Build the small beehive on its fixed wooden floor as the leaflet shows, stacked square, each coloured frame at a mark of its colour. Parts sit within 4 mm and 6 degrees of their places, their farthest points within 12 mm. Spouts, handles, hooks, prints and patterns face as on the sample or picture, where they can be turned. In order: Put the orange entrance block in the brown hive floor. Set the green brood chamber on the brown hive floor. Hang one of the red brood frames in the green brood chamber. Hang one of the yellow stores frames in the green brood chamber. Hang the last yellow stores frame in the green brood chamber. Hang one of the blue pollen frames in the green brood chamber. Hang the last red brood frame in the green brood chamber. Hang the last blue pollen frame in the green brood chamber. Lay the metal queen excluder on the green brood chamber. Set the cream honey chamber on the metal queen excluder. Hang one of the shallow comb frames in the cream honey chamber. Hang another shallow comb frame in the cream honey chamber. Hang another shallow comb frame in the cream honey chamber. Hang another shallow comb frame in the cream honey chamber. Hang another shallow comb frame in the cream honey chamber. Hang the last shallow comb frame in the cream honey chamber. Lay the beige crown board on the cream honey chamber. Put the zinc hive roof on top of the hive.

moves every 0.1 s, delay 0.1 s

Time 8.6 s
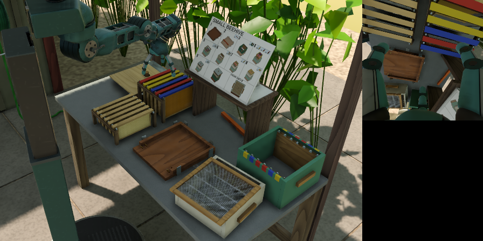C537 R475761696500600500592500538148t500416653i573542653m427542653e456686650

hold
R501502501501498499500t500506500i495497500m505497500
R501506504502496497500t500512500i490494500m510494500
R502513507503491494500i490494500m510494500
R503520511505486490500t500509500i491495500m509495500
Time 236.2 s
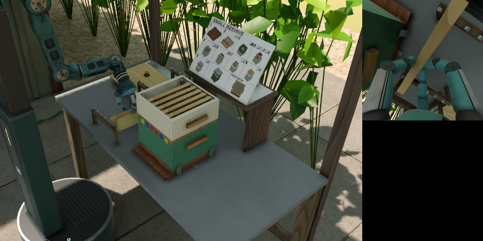C537 R438801671514597482439523576018t500475653i512507649m488507649e362744663

R501446501499500500500
R505445498
R509446496499500500500
R512447494498500500500
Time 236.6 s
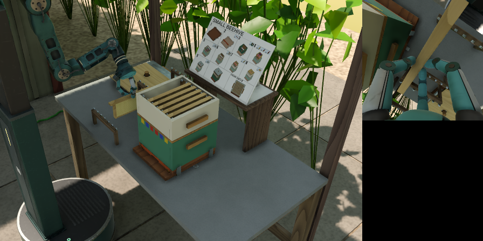C537 R439779671514597482439523576018t500475653i512507649m488507649e363743663

R514447493
R516448492
R519449492499500499500
R523451491
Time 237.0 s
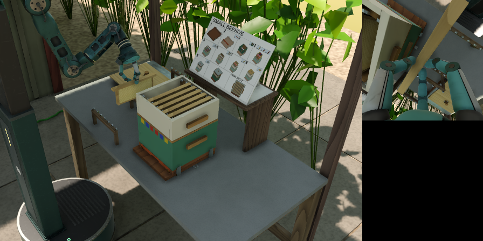C537 R445757668515597480439524576018t500475653i512507649m488507649e374741668

R527453490
R531459489500500499500
R536465487
R541474485
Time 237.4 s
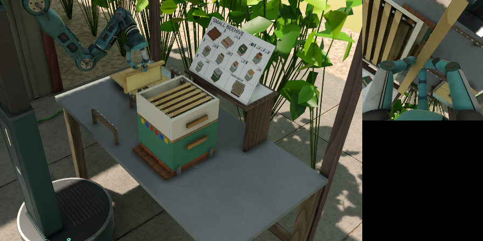C537 R457739664516597480440526576018t500475653i512507649m488507649e390734672

R544484484501500500500
R542494485
R537500486502501500500
R526503490
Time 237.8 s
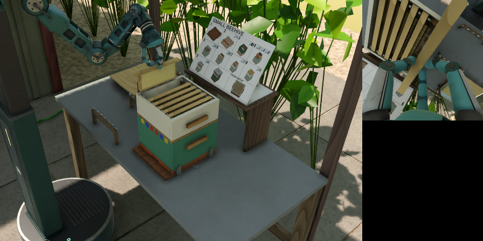C537 R474733657515597481440524576018t500475653i512507649m488507649e405725670

R516503494
R507502498
R502500500500500500500
hold
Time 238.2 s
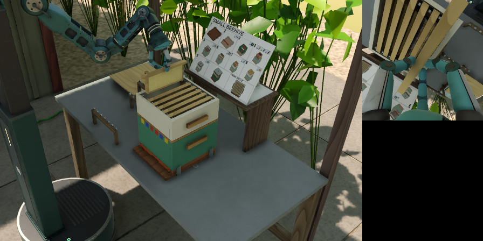C537 R480734655515597482440523577018t500475653i512507649m488507649e409722669

hold
R500503500t500521491i489494493m512493492
R500507499500500499500t500517493i493496496m509495495
R500516499t500515494i496497498m506497497
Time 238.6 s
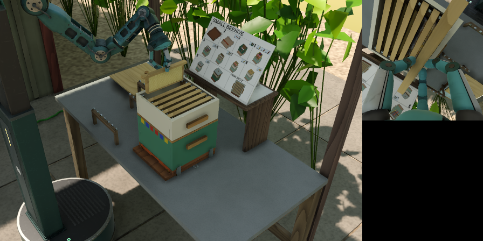C537 R480735655514597482440523577018t500475653i512507649m488507649e409722669

R500525499t500513495i498499499m504498498
R500532500t500512495i499499499m502499498
R500535500t500511496i500500499m502499499
R500532500500499499500i500500499m501499499
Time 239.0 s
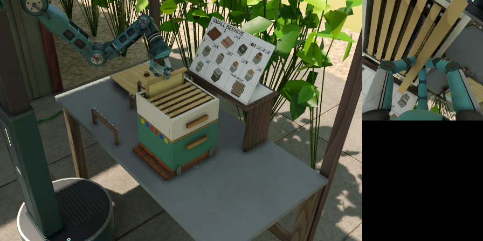C537 R480746654515597482440523577020t500474654i513507649m488507649e405725668

R500527500t500510496i501500500m501500500
R499519499
R500512500t500510497
R500507500t500509497i501500501
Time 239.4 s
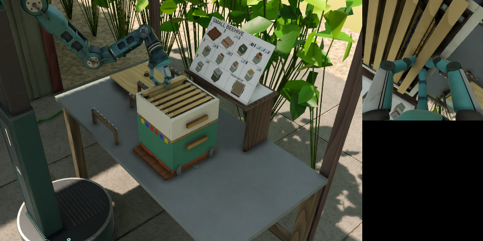C537 R481756654516597482440524576021t500474653i514508649m487508650e401729667

R500504500m501500500
R500498499t500507497i502501501m498501500
R500493499t500504498i505503502m495503502
R500489500t500501499i507504502m492504502
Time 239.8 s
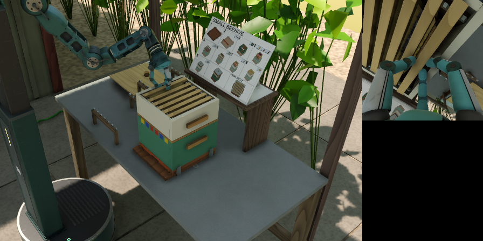C537 R481757654516597482440524576023t500475653i515509650m486508650e400729666

R500490500m493504502
R500494500i504502501m495503501
R500498500m498501501
Ri501500500
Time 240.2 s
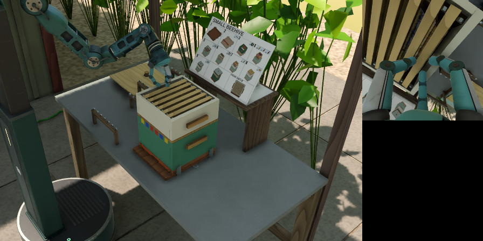C537 R481754654516597482440524576033t500476653i521512652m478512652e401728667

hold
hold
hold
hold
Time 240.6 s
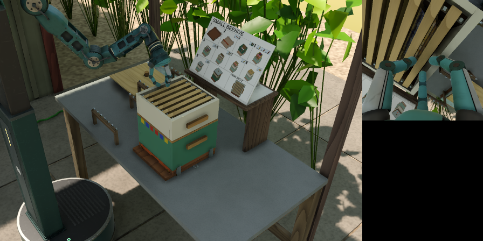C537 R481754654516597482440524576033t500476653i522513652m478513653e402728667

hold
R500499505501502501500
R501497511503504502500t500501500i498499501m502499500
R501495521506507504500t500503499i497498499m505497498
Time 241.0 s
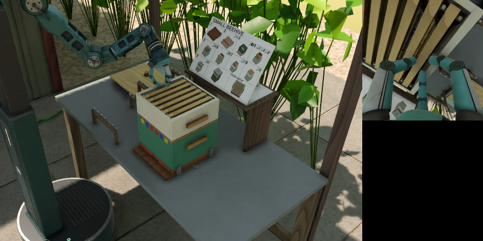C537 R481754655515597483441523578033t500476653i522513652m478513653e402728667

R501495531509510506500t500501500i499499500m501499499
R502495542511513508500
R502495550513516509500
R502497553513517510500
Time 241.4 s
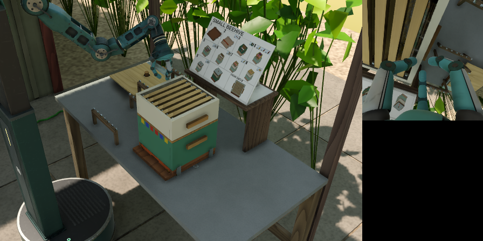C537 R481752669504600495453507588029t500477652i520512652m480511652e409721672

R501499553514518511500
R499502554515518511500
R497503553515519510500
R494504553515519510500
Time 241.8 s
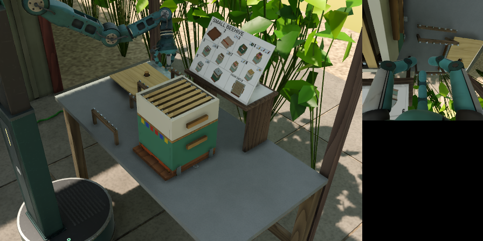C537 R481752692491598515477483596030t500477652i520512652m480512652e420707679

R492503553515520510500
R490502553516521509500
R488502553516521509500
R487502552516522509500
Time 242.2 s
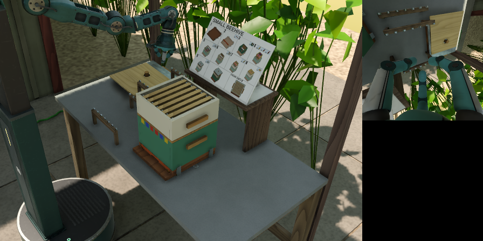C537 R478753715486591539509461592030t500477652i520512652m480512652e425695685

R486502552515522508500
R485501552515522508500
R484501552516523507500
R482501551516523507500
